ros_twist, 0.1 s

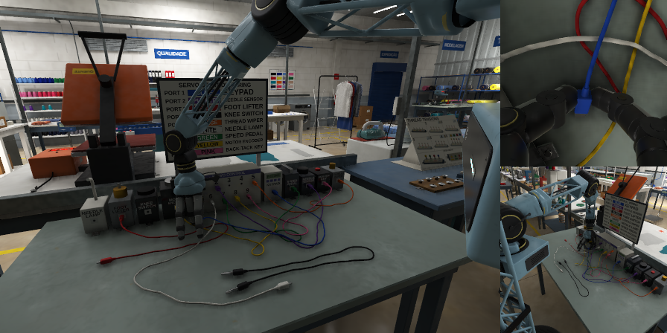R 818 -49 28, -12 -6 -99, -61 80 3, 9, tips 0 -17 175, 30 99 175, 0 15 178, -30 98 176. Camera 196 412 451, 61 -73 -30, -77 -64 -1

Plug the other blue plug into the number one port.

twist: {linear: {x: 0.002, y: -0.002, z: 0.072}, angular: {x: 0.00, y: 0.00, z: 0.00}}
gripper: {position: 0.000}
thumb: {thumb_x: 0.000, thumb_y: 0.000, thumb_z: 0.000}
index: {index_x: 0.000, index_y: 0.000, index_z: 0.000}
middle: {middle_x: 0.000, middle_y: 0.000, middle_z: 0.000}
ring: {ring_x: 0.000, ring_y: 0.000, ring_z: 0.000}
